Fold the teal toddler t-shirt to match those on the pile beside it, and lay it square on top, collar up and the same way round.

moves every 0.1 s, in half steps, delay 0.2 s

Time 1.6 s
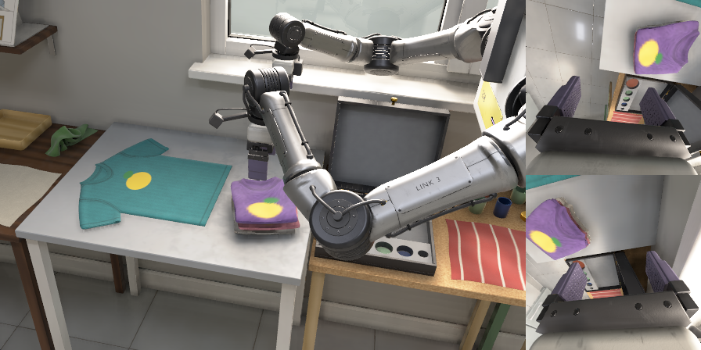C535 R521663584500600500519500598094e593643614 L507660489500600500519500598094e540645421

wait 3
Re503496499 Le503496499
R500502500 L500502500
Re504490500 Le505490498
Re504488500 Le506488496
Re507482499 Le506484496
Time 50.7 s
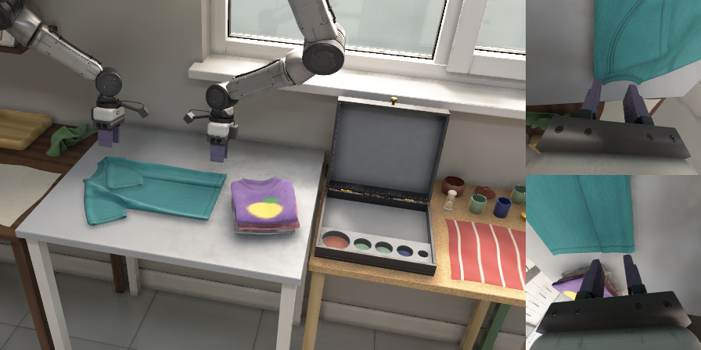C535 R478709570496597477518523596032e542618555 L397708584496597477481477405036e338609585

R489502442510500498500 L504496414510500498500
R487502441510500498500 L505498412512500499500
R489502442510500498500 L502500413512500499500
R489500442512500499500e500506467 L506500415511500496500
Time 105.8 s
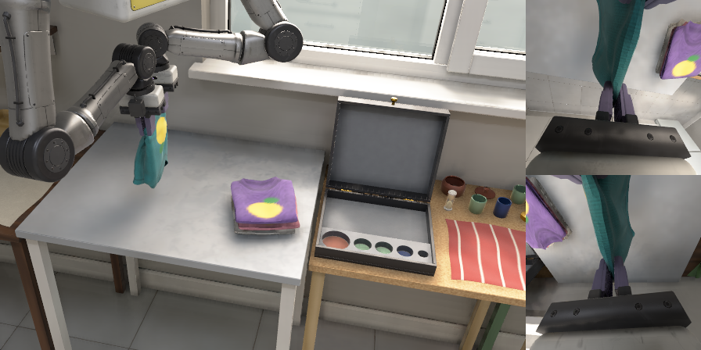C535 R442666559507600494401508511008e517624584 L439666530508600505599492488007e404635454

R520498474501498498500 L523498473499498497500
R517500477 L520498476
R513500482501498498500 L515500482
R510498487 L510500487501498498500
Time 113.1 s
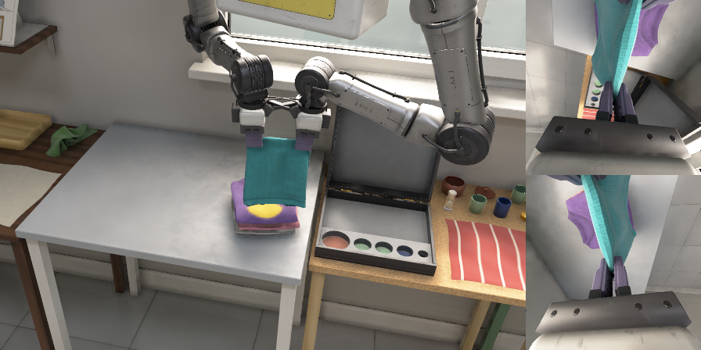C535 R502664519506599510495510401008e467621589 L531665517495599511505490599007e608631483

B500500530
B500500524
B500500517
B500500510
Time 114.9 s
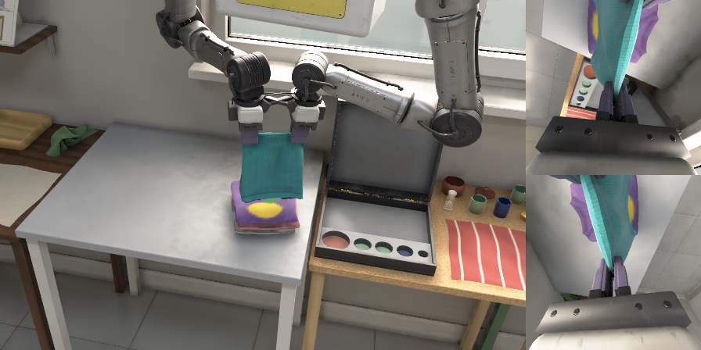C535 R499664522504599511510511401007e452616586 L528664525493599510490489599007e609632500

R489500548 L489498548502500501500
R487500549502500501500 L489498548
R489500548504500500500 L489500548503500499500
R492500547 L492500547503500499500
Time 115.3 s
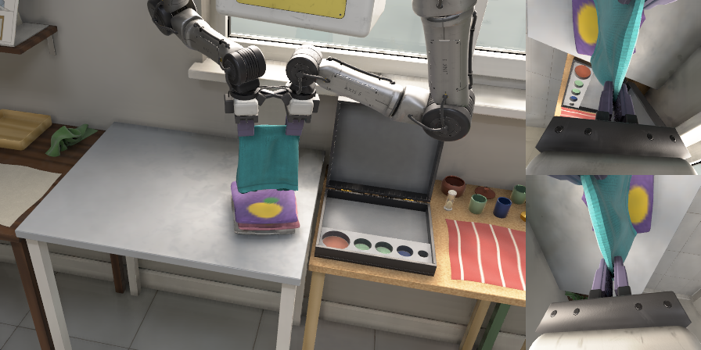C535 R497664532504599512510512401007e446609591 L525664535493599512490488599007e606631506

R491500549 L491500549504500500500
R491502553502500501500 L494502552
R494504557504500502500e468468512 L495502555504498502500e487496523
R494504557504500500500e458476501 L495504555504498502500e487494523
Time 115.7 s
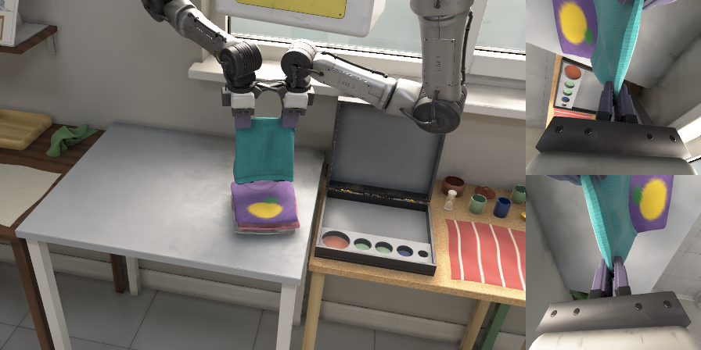C535 R495664540504599514510514401007e440602596 L523664543494599513490486599007e603630512

R496506553504500500500e453484492 L496506553504500500500
R494508552504500500500e457486489 L496508553504500500500
R496510547e468488494 L498510548504500500500
R497510540504500500500e473492492 L499510541
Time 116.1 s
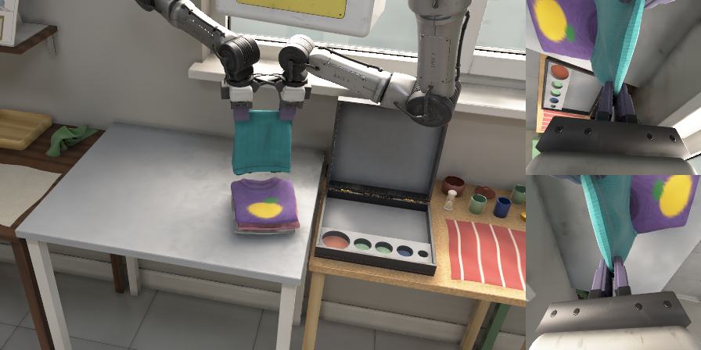C535 R493665553504598517509516402007e433596597 L522665556493598516490484598007e600629517

R497514536e475500487 L498514534504498500500
R497520527504500500500e482506485 L497518527506498501500
R496528523506500501500 L498528523
R500532520 L500532520504500500500
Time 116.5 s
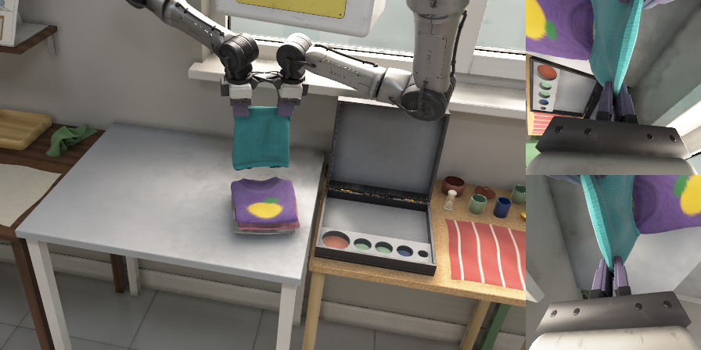C535 R493667561503598519509519402007e426594595 L522667564493598518491482598007e598628521

R500534515504500500500 L500534515504500500500
R500532511 L498532510
R498530505502498501500 L499530508504498502500
R498526505502498501500 L499526506
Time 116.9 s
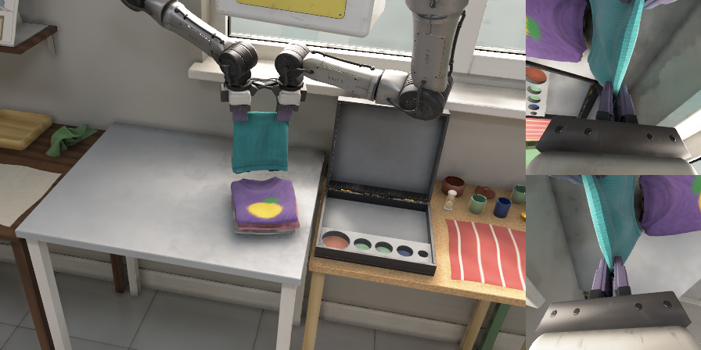C535 R492673566503597522509522403007e426596594 L521673569493598521490479597007e597628522

R500520504 L501520503502500501500
R501514503503500499500 L500514500
L499506502
hold
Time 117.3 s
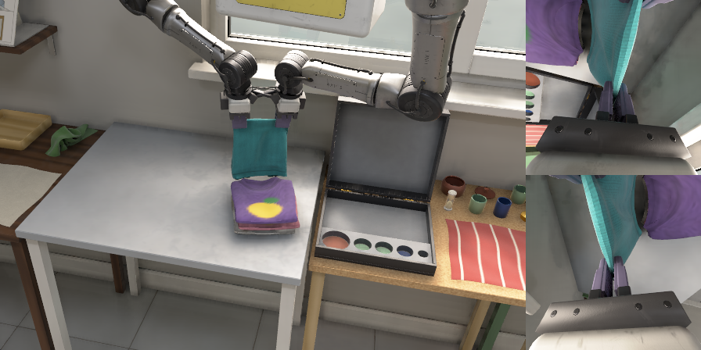C535 R492679567503597524510523403007e427598593 L521679570492597523490477597007e596629521

L500500500
hold
hold
hold
hold
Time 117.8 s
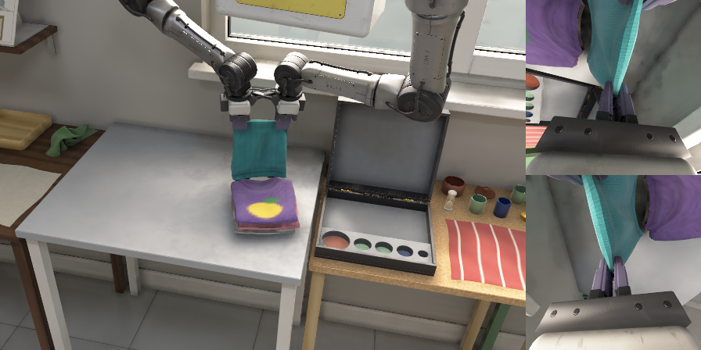C535 R492680568503597525510524403007e427599592 L521680570492597523491476597007e596629521

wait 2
R499502497 L501500498503500499500
R499502493 L501502494
R500502489502500501500 L500502489
R502502486 L501502487502498501500
R503504484504500502500 L503502484504498500500
R501504478504500502500 L503506479504500500500
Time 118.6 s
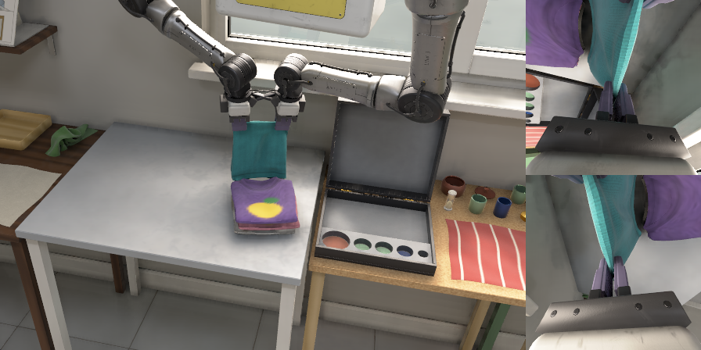C535 R492680566503597525510525404007e428599592 L521680569493597524491476597007e597629520

R501506474504500500500 L503506475504500500500
R502506472504500500500 L503506473506500501500
R502508470506500501500 L502508470506500501500
R502508470 L503510469506500501500
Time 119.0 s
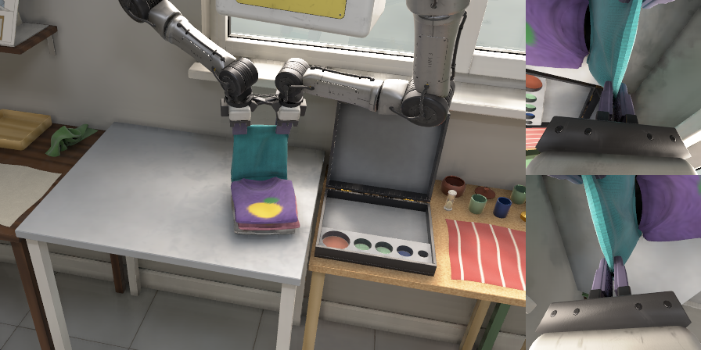C535 R492681563502596527509527404007e429603590 L521681566492596526491473596007e598630517

R502508470506500501500 L502508470506498501500
R502508470506500501500 L502508470506498501500
R503510469506500501500 L502510470506500501500e506508468
R501510470506500501500 L503510469507500499500
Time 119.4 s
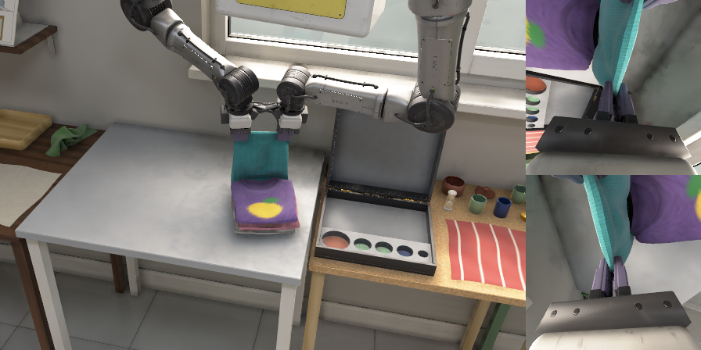C535 R493682557502595530509530405007e432607587 L522683560492595530491469595007e600631513

R502510470508500501500 L503510469509500500500
R502510470508500501500 L504510471508500501500
R503512469508500501500 L504512471506500501500
R502512470506500501500 L502512470506500501500
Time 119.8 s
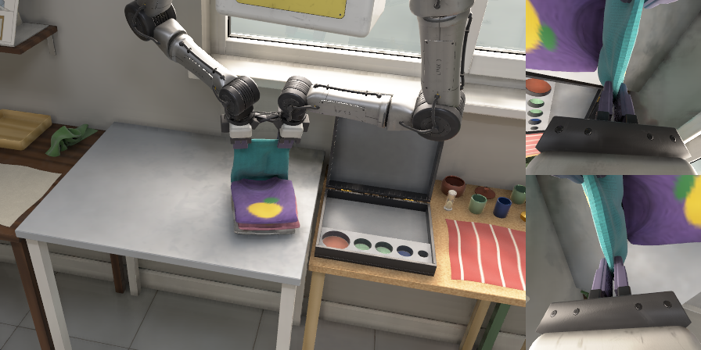C535 R494685550502593535509535407007e435612583 L522685553492593535490464593007e602633506

R502512470506500501500 L502512472509500500500
R502512472508500501500 L504514471509500500500
R502514470508500501500 L504514471508500501500
R502516472506500501500 L503514473506500501500
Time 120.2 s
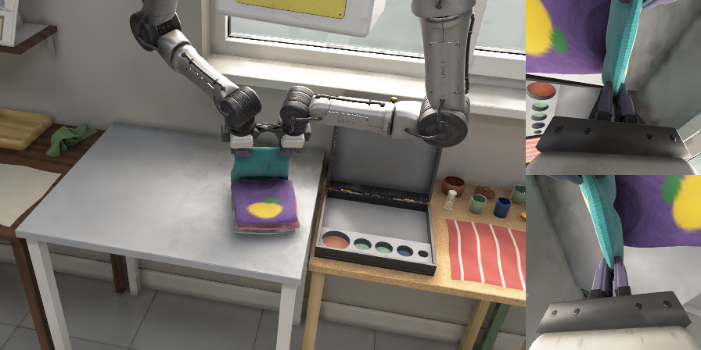C535 R494687544501592540508540409007e438618579 L523687547491591540491459591007e603633501

R503516473507500499500 L502516472506498501500
R501516474508500501500 L503518473508500501500
R503516473508500501500 L503518473508500501500
R503518473506500501500 L502518472509500500500
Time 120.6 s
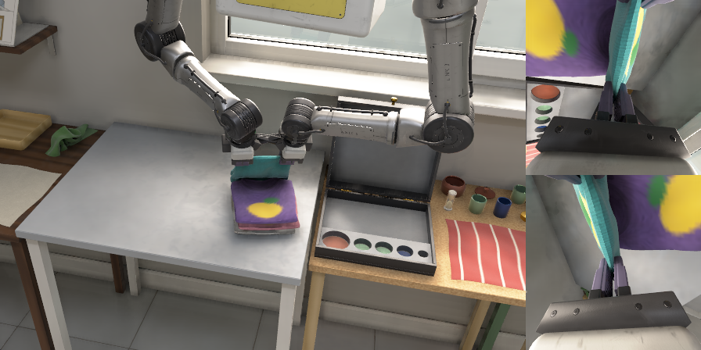C535 R495690538501589545508545411007e441622574 L524690541490589544491455589007e604634496

R501518474507500499500 L503516475509500500500
R501518474508500501500 L503518475506500501500
R503518475508500501500 L503518475506500501500
R503518475506500501500 L503518475509500500500
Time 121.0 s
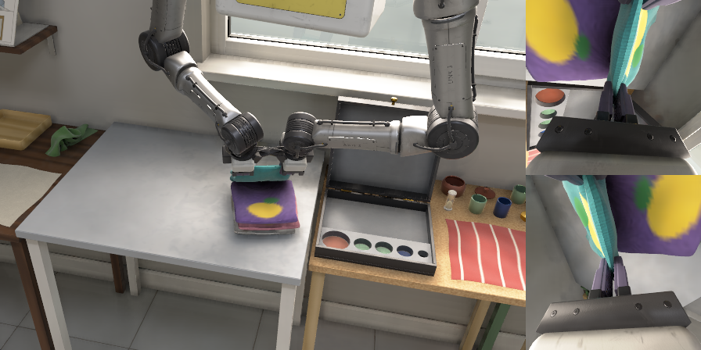C535 R495694533500587549508549413007e444626568 L524694536490586549491450586007e605634491

R501518474506500501500 L503520475509500500500
R503518475508500501500 L503520475508500501500
R503520475509500500500 L504520477508500501500
R503520475509500500500 L503520475508498501500
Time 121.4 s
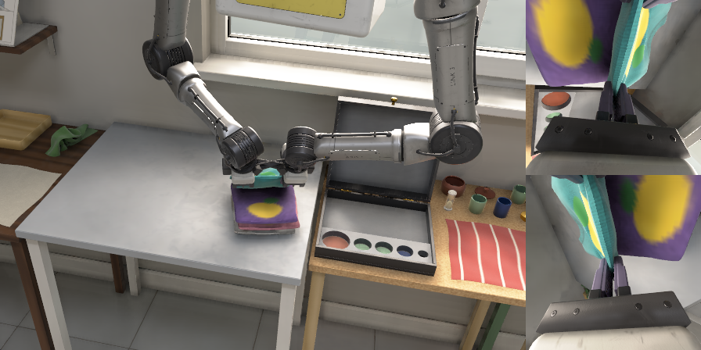C535 R496697528500585553508553416007e448630562 L525697531490584553492446584007e605635486

R500520476506500501500 L501520474508500501500
R502520477506500501500 L503520475507500499500
R502520477506500501500 L504520477507500499500
R502518477506500501500 L503518479506500501500
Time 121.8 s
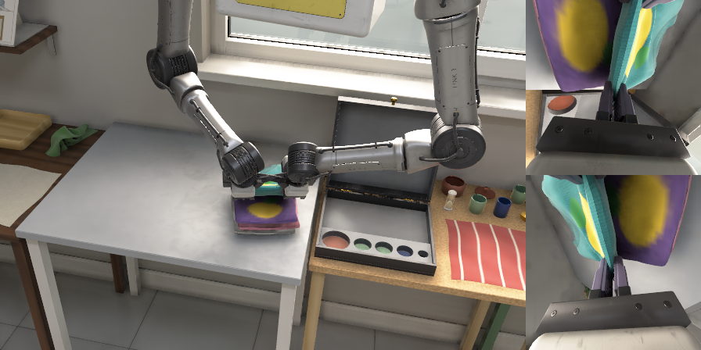C535 R496702523499581559507558419007e451633556 L525702525489581558492441580007e605635482

R502516481506500501500 L502518481506500501500
R500516485506500501500 L501516483506500501500
R500514485 L502512486
R501510487502500501500 L503510488
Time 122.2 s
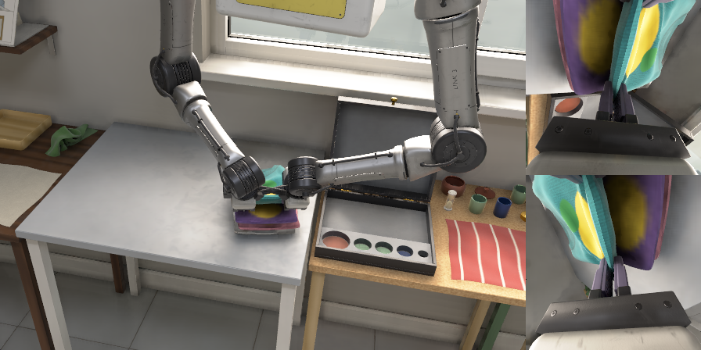C535 R497706518499578562507562422007e454636550 L526706521489578562492437578007e603635479

R501508492502500501500 L501508492503500499500
R500506496 L501506494
L500504496502500501500
hold
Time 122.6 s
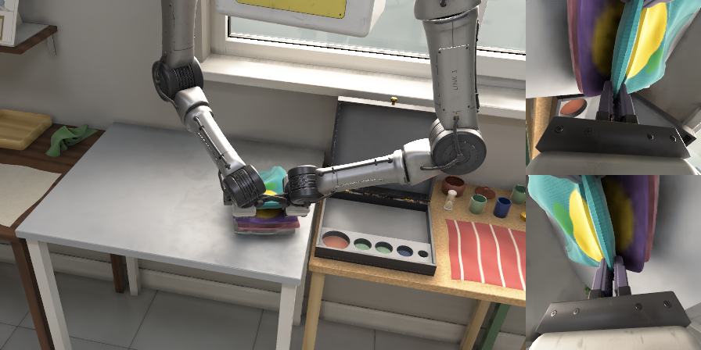C535 R497708516499577564507564423007e455637546 L526708519489576563492436576007e603635477

R501500498
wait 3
R499502497 L501502498
R502504496 L502504496
R502504496 L502504495
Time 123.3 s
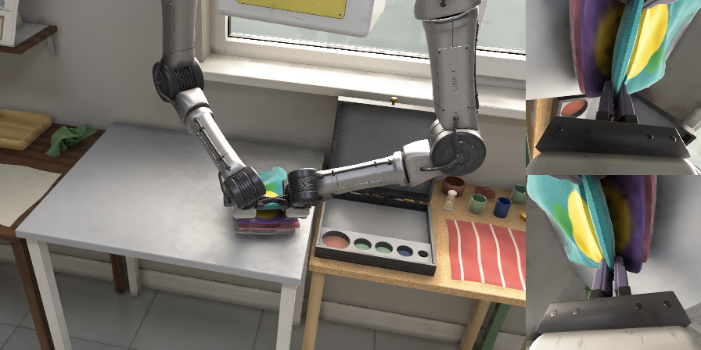C535 R497708515499577564507564424007e455637546 L526709518489576564493435576007e603635477

R502504496 L502504495
R500504496 L502506495
R502504495
L503504497
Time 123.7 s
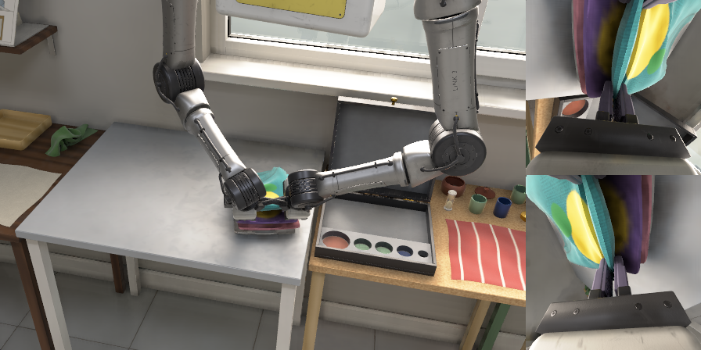C535 R497709515499577564507564424007e456637545 L526709518488576564493435576007e603635477

R502502496 L503504497
hold
hold
R501502498500500500511 L502504496498500499515
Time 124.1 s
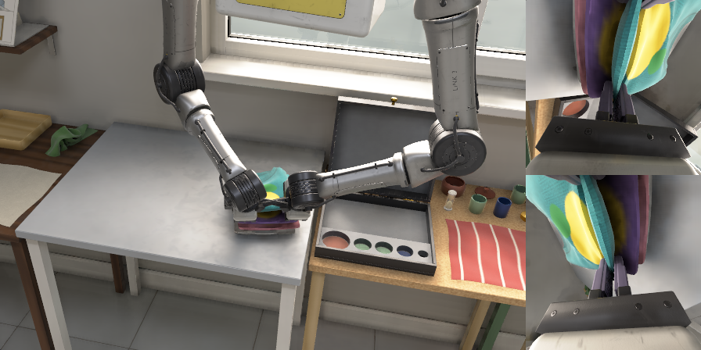C535 R497710514499576564507564424008e456637544 L526709517488575565493435575007e603635476

L502504496498500499512
hold
hold
hold
hold
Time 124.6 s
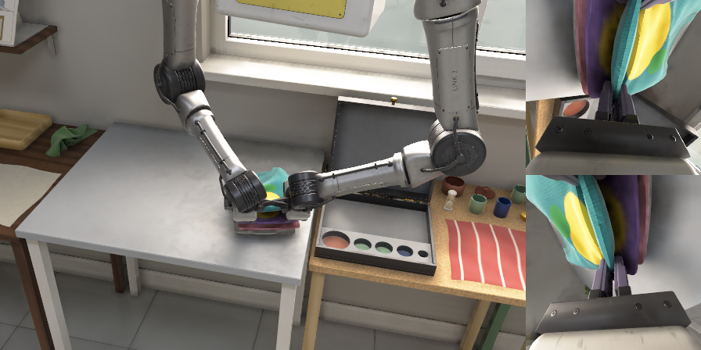C535 R498710514498576565507565424008e456637544 L526709517488576564493435575009e603635476

hold
hold
R500498500500500500504 L500498500500500500504
R501496498 L501496498
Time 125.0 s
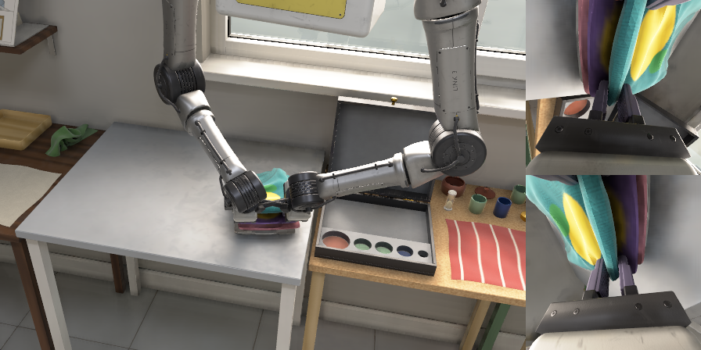C535 R498710514499576564507564424019e456637544 L527710517489576564492435576019e603635476

R501494492501500498504 L501494494498500499508
R501490487 L500492489
R501488483498498499504 L501488483498500499504
R502484481496498498500 L502484481496500500500
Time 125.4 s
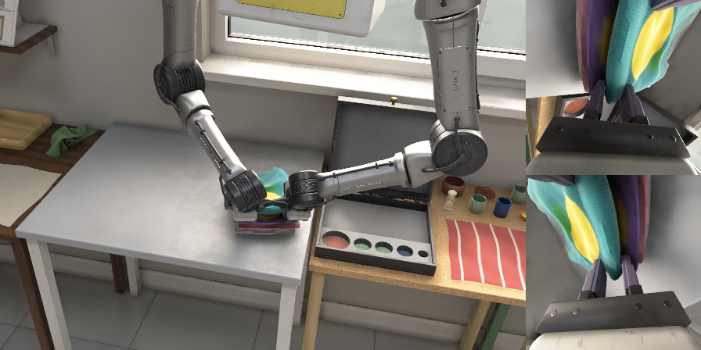C535 R498709513499576565507565424027e456637544 L527709516489576563492436576027e603635476

R503482479495500498505 L503482479494500499505
R502482477494500499500 L502480477494500499500
R502480477491500500506 L500480476489500500506
R502478477487500499500e499498508 L504478477487500499500
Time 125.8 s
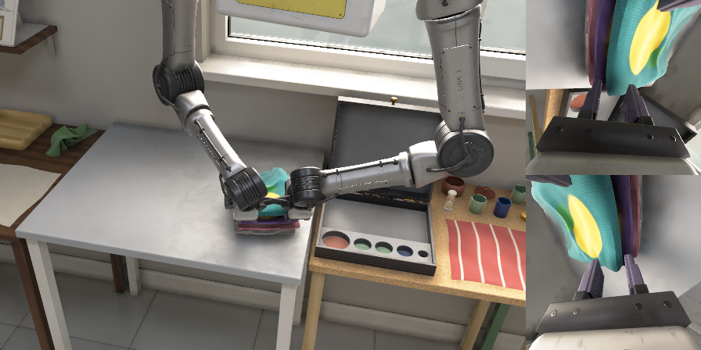C535 R498706509500578562508562422036e456638543 L527706512489579561492438578036e605634474

R498476479483500499508 L505476480483500499508
R496472479477500496500 L505472480477500498500
R496470480475500497510 L506470483475500497510
R496468485473500497500 L507468485473500497500
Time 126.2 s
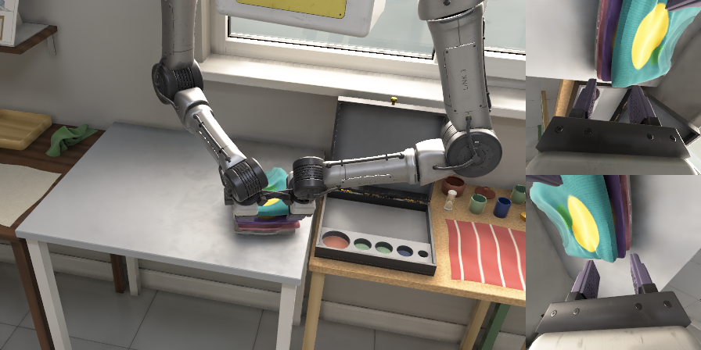C535 R498702505500583556508556417050e455637544 L528702508490583554491445583050e608633472

R496468489472500498512 L509468489473500497511
R495468491470500498500 L510468492470500498500
R493470497472500498500 L511470494470500498500
R490472498473500497500 L512472499472500498500
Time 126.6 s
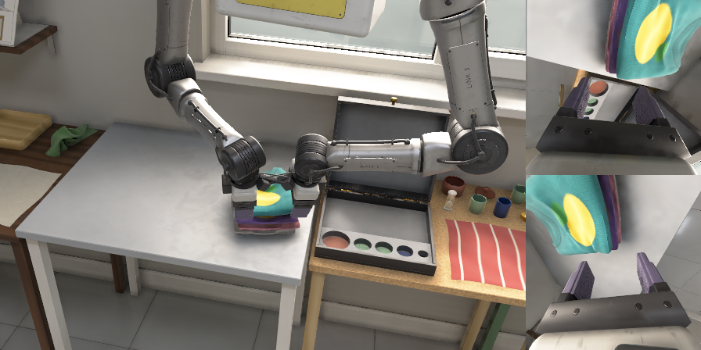C535 R497694501502593537509536407071e450635549 L529694504492593535490464593070e611632474

R488474497475500497500 L510474502475500497500
R487478499478500499500 L508478501479500497500
R489484500483500499500 L507482503484500497500
R494488499487500499500 L505488502487500499500
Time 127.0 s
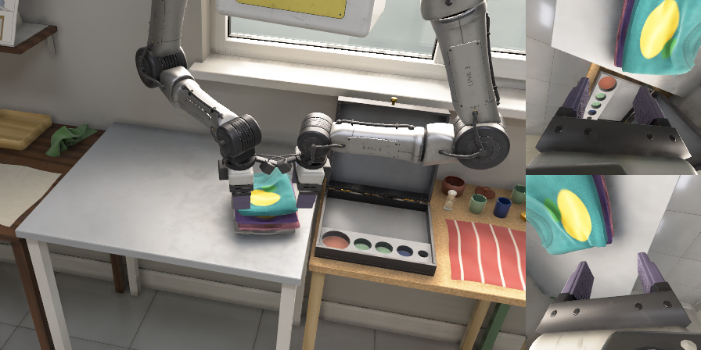C535 R495688501504598519510518402071e444632555 L532688504493598517490483598070e613631477

R497494501 L504492502491500500500
R498496499496500498500
hold
R500500500500500500500
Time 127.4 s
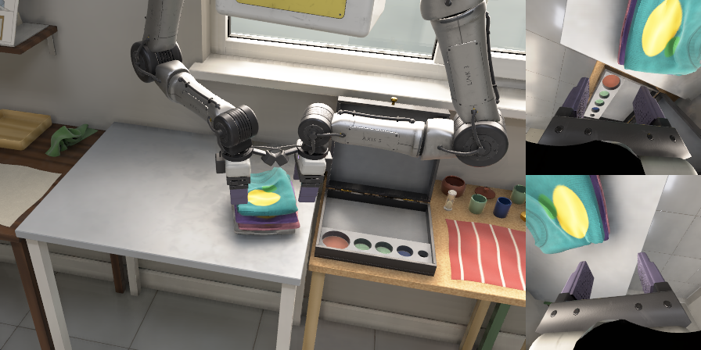C535 R494686501504599511510511401071e441630558 L533686504494599509490491599070e614631480

hold
R500498496500500500524 L502498496500500500524
R498494490 L502494490
R498486479497500501500 L505486480498500499500
